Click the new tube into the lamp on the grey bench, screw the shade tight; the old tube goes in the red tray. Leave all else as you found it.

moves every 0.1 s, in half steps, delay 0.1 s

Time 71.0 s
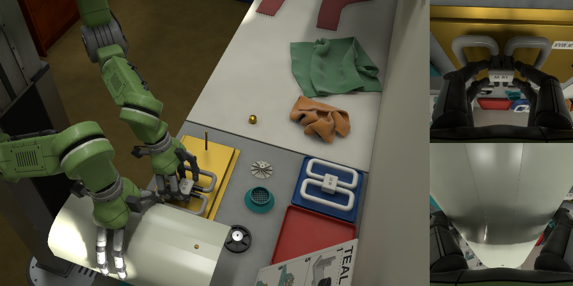C550 R467686347520598494532500595126t518415639i518584639m482582641r482417640e388656375 L487715395533594489531500595041t518528646i518471646m482471646r482529646e432663471

L500486500i500516496
L499478502502500501500
L499474502
L497476500
L500480500
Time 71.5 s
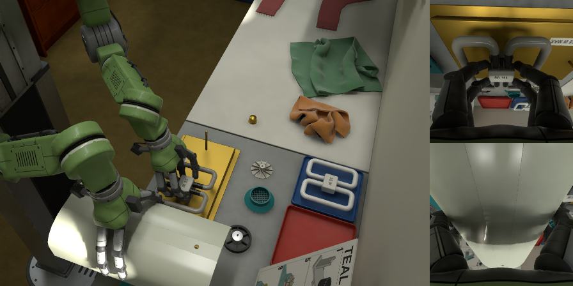C550 R467686347520598494532500595126t518415639i518584639m482582641r482417640e388656375 L487710395532594490531500595041t518528646i518472646m482472646r482529646e433662470

L499486502
hold
L497496500
hold
L500498500
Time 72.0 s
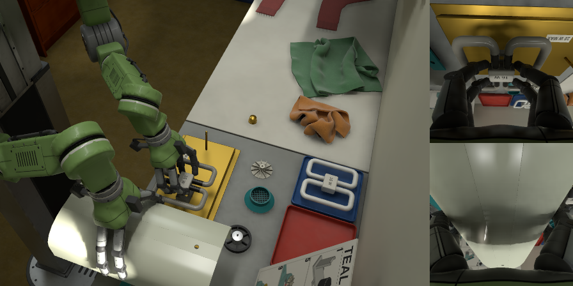C550 R467686347520598494532500595126t518415639i518584639m482582641r482417640e388656375 L487708395532594490531500595041t518528646i518472646m482472646r482529646e433661470

hold
hold
hold
L503484500
L508468496
L521448488
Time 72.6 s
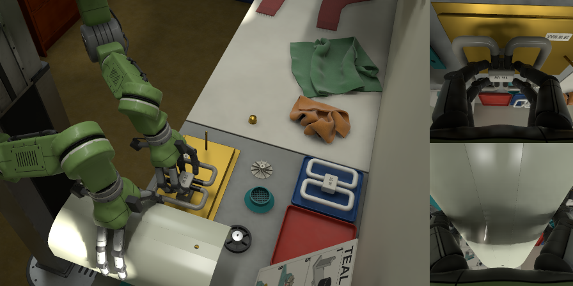C550 R467686347520598494532500595126t518415639i518584639m482582641r482417640e388656375 L488705395532594490531500595041t518528646i518472646m482472646r482529646e433661468

L537436482
L565440471
L587456461500502500500
L604474454e559484422
L613488453e565482426
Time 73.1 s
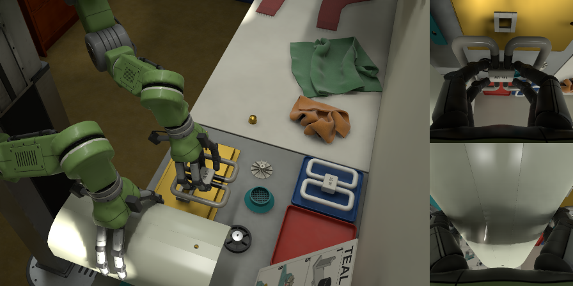C550 R467686347520598494532500595126t518415639i518584639m482582641r482417640e388656375 L506693387532594489532500595041t518528646i518472646m482472646r482529646e443657453

L614496454498500499500e569482431
L613496456498502499500
L611496454
L611496454497502498500
L611496454
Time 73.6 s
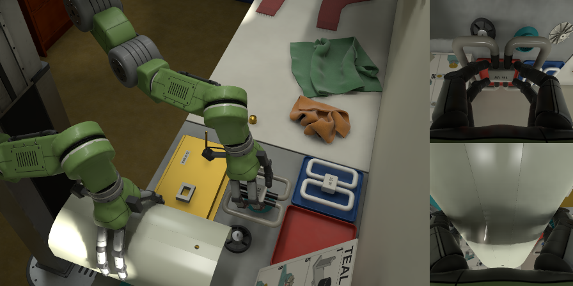C550 R467686347520598494532500595126t518415639i518584639m482582641r482417640e388656375 L535693375531594489533500594041t518528646i518472646m482472646r482529646e463651435

L611498454
L606512458
L595530460498502499500
L574554469
L552572476497502498500
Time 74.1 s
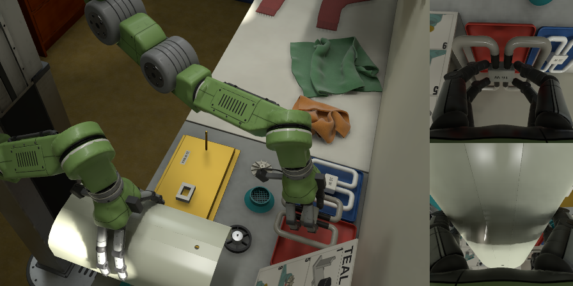C550 R467686347520598494532500595126t518415639i518584639m482582641r482417640e388656375 L561698364530595489534500594041t518528646i518472646m482472646r482529646e483640422

L529578487
L516566492
L505546496
L500530500
Rt500526508i500459509 L498514499
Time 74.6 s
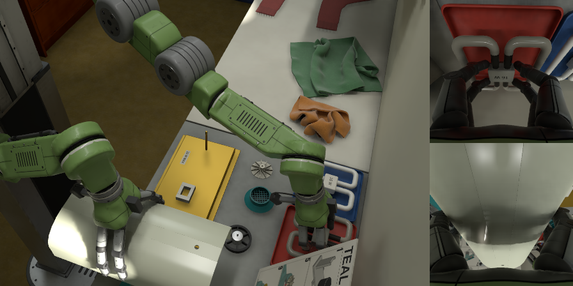C550 R467686347520598494532500595126t518415639i518584639m482582641r482417640e388656375 L566713362531594488535501594041t518528646i518472646m482472646r482529646e489638418

L497508500
hold
hold
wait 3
L498496503
hold
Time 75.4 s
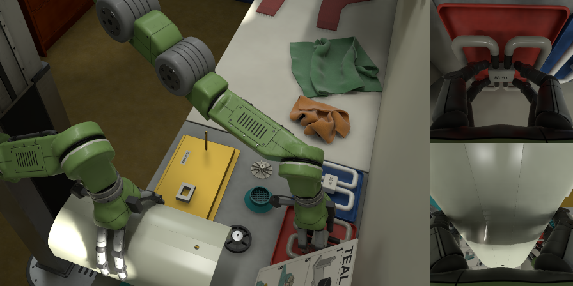C550 R467686347520598494532500595126t518415639i518584639m482582641r482417640e388656375 L566714362531594487535501594041t518528646i518472646m482472646r482529646e489638418

hold
L498498503
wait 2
L498508503
L496520502
L496526502500502500500
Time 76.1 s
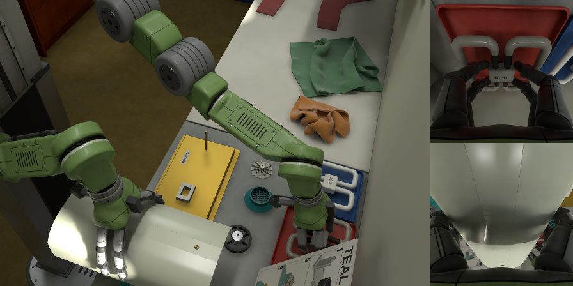C550 R467686347520598494532500595126t518415639i518584639m482582641r482417640e388656375 L566716362531594487534501594041t518528646i518472646m482472646r482529646e489638418

L499524502
L499516502
L498508503
L498502503
hold
